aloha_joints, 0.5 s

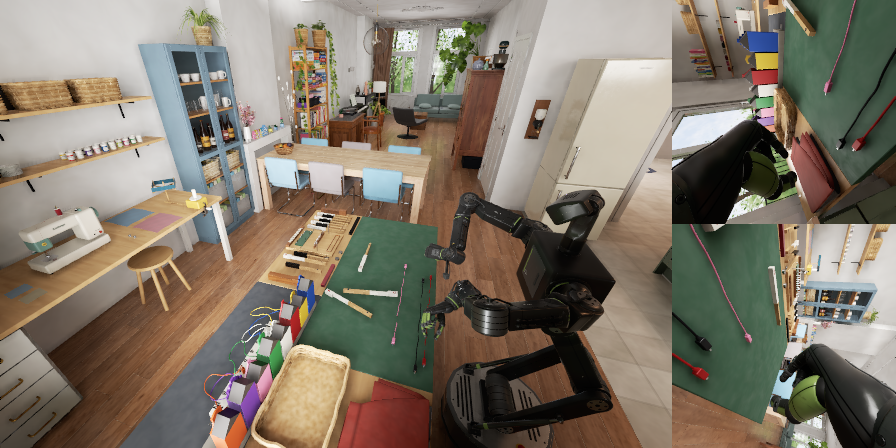R joints 104 29 -128 117 51 -108 81, 447 -275 163, -11 -78 -61, 99 -15 2, 12, tips 15 28 124, 16 66 125, 6 43 74, -10 40 66, -22 39 59. L joints 100 31 -122 123 42 -109 74, 445 249 162, 2 78 -63, -100 3 0, 11, tips 15 -29 124, 15 -65 125, 6 -43 74, -9 -40 66, -21 -39 59. Torso joints 436. Base. Camera 561 1034 1077, 27 -82 -51, -95 -30 -2
[1.746, 0.545, -2.133, 2.142, 0.737, -1.895, 1.299, 0.11, 0.015, -0.029, 0.124, 0.015, -0.065, 0.125, 0.006, -0.043, 0.074, -0.009, -0.040, 0.066, -0.021, -0.039, 0.059, 1.819, 0.507, -2.230, 2.049, 0.883, -1.878, 1.413, 0.12, 0.015, 0.028, 0.124, 0.016, 0.066, 0.125, 0.006, 0.043, 0.074, -0.010, 0.040, 0.066, -0.022, 0.039, 0.059, 0.436, 0.000, 0.000, 0.000]

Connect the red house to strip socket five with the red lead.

[1.524, 0.432, -2.205, 1.952, 0.615, -1.847, 1.411, 0.11, 0.015, -0.029, 0.124, 0.015, -0.065, 0.125, 0.006, -0.043, 0.075, -0.009, -0.041, 0.066, -0.021, -0.039, 0.060, 1.601, 0.448, -2.312, 1.904, 0.738, -1.804, 1.521, 0.12, 0.015, 0.028, 0.124, 0.015, 0.066, 0.125, 0.006, 0.043, 0.074, -0.010, 0.040, 0.066, -0.021, 0.039, 0.059, 0.436, 0.000, 0.000, 0.000]
